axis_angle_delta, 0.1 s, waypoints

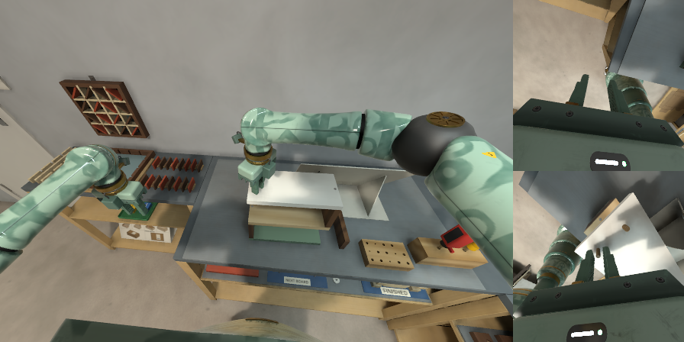R 454 31 305, 1 0 -100, 86 -51 1, 17. L 386 404 236, 1 0 -100, 0 -100 0, 36. Base. Head 5 46. Camera 106 7 732, 70 6 -72, 8 -100 0

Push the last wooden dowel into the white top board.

right position: 0.0 0.1 0.1; rotation: -0.14 -0.21 -0.97 0.5
left position: 0.0 0.0 0.0; rotation: 0.14 -0.60 -0.79 0.4
base: 0.0 0.0 0.0
head: -0.4 0.0
